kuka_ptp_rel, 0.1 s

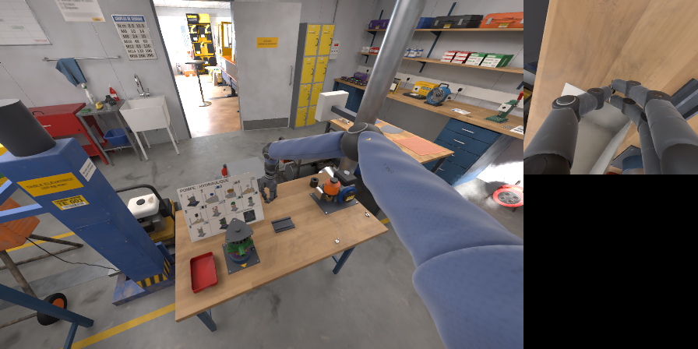R joints 87 11 -120 64 -58 14 -81, 905 -20 60, -4 8 -100, -67 -75 -4, 0, tips 0 -9 176, 15 11 177, -15 10 178. Torso joints 878. Base. Camera 145 -3 884, 77 1 -64, 2 -100 0

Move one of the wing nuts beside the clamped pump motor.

PTP_REL {A1 0.70, A2 0.33, A3 0.29, A4 0.83, A5 -0.49, A6 0.06, A7 0.29}
